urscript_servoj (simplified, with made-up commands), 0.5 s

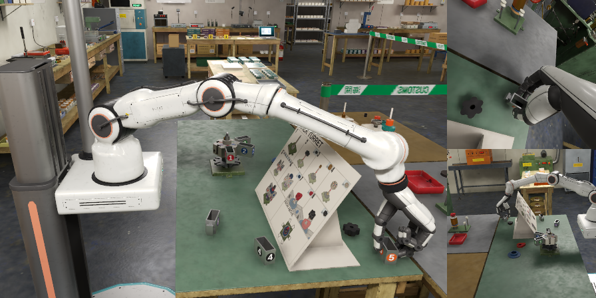R joints 27 66 42 -6 58 -39, 794 -329 896, -23 3 -97, 96 -14 -23, 30, tips 21 41 177, 34 92 179, 9 93 178, -14 57 94, -30 55 84. Torso joints 569. Base. Camera 269 -1055 1489, 11 92 -38, 99 -11 1
servoj([0.4750, 1.1435, 0.7381, -0.0997, 1.0173, -0.6891])
rq_move(199)
set_thumb([0.021, 0.041, 0.177])
set_index([0.034, 0.092, 0.179])
set_middle([0.009, 0.093, 0.178])
set_ring([-0.014, 0.057, 0.094])
set_little([-0.030, 0.055, 0.084])
set_torso([0.569])
set_base([0.000, 0.000, 0.0000])

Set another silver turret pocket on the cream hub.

servoj([0.4742, 1.1475, 0.7339, -0.1002, 1.0175, -0.6883])
rq_move(236)
set_thumb([0.025, 0.076, 0.165])
set_index([0.031, 0.074, 0.173])
set_middle([0.008, 0.076, 0.172])
set_ring([-0.014, 0.057, 0.089])
set_little([-0.030, 0.056, 0.080])
set_base([0.000, 0.000, -0.0001])
